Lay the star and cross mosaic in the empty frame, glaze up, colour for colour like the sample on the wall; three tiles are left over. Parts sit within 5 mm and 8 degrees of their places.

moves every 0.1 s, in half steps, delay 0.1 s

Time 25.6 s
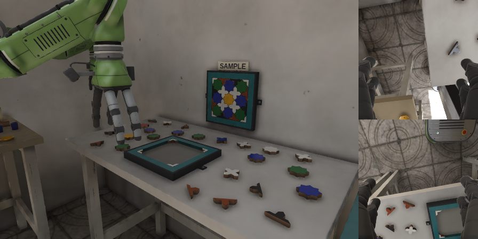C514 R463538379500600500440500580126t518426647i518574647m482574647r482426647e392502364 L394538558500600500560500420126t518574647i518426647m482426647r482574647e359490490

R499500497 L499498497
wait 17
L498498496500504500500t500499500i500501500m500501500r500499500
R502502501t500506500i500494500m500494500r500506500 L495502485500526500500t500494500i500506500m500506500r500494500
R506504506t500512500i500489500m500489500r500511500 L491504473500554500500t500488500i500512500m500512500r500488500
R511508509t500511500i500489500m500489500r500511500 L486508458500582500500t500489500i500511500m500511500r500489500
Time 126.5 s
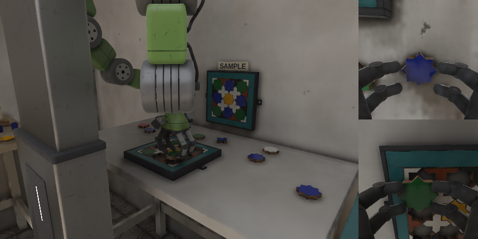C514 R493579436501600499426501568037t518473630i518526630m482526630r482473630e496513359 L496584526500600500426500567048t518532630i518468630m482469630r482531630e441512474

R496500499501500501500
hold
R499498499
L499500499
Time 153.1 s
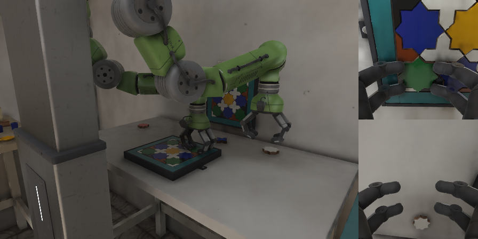C514 R566563429500600500414500552047t518469631i518531630m482531630r482469630e499513392 L515584459500600500427500569037t518527630i518474630m482474630r482527630e438513457

Lt500496498i500506498m500506498r500494498
Lt500501500i500499500m500499500r500501500
hold
Lt500502500i500498500m500498500r500502500
Lt500504500i500496500m500495500r500504500
Li500496500
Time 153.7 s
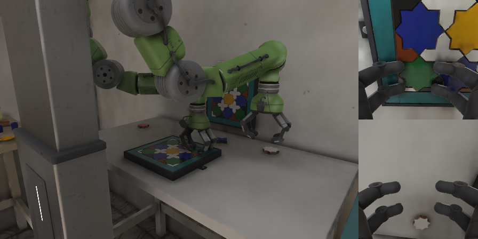C514 R566563429500600500414500552047t518469631i518531630m482531630r482469630e499513392 L515584459500600500427500569043t518530630i518471630m482471630r482529630e438513457

Lr500503500
hold
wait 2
L496492502
L493480505
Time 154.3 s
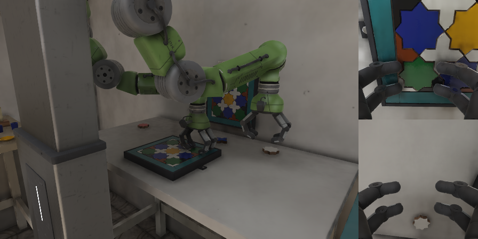C514 R566563429500600500414500552047t518469631i518531630m482531630r482469630e499513392 L515584459500600500427500569047t518532630i518469630m482469630r482531630e438512457

L481462518
L468448536500502500500
L453448555500506500500
L443456567500508500500
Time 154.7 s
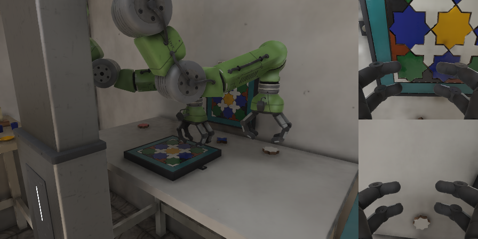C514 R566563429500600500414500552047t518469631i518531630m482531630r482469630e499513392 L510576465501600500428500570047t518532630i518469630m482469630r482531630e432511458

L436464574501510501500
L433468577501510501500e460500497
Re500494500 L433472577501508501500e466504493
L433476577501508501500
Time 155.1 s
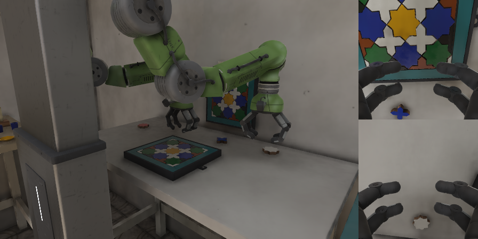C514 R565563429500600500414500552047t518469631i518531630m482531630r482469630e499513392 L496568482501600500433501575047t518532630i518469630m482469630r482531630e423511457

L432478579501510501500
R499500499 L432484579501510501500
L435488576501508501500
L440492570501508501500
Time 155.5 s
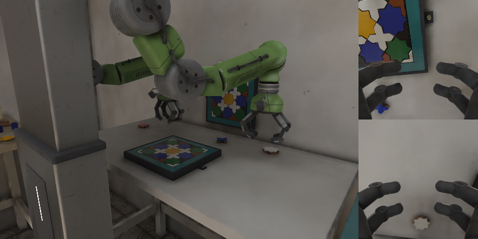C514 R566563429500600500414500552047t518469631i518531630m482531630r482469630e499512392 L484564497501600500438501578047t518532630i518469630m482469630r482531630e419511455

L451494558501506501500
L463498545501504501500
L477500525
L489500509501502501500
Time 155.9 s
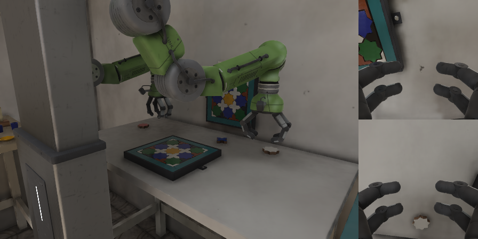C514 R566563429500600500414500552047t518469631i518531630m482531630r482469630e499512392 L474563508501600499441501581047t518532630i518469630m482469630r482531630e420511454

hold
hold
hold
hold
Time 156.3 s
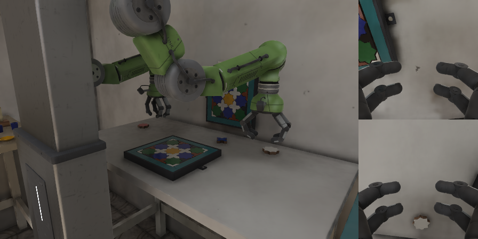C514 R566563429500600500414500552047t518469631i518531630m482531630r482469630e499512392 L474563509500600500442500581047t518532630i518469630m482469630r482531630e420511454

hold
hold
hold
hold
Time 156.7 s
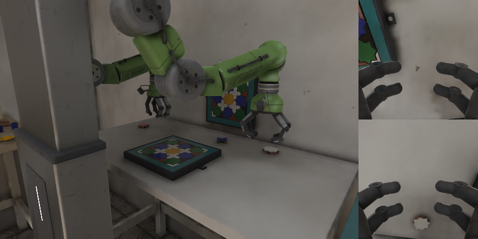C514 R566563429500600500414500552047t518469631i518531630m482531630r482469630e499512392 L474563509500600500442500581047t518532630i518469630m482469630r482531630e420511454

hold
hold
hold
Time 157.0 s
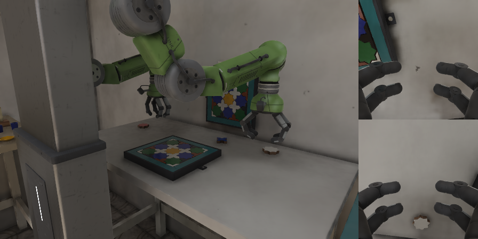C514 R566563429500600500414500552047t518469631i518531630m482531630r482469630e499512392 L474563509500600500442500581047t518532630i518469630m482469630r482531630e420511454

L499498499
done
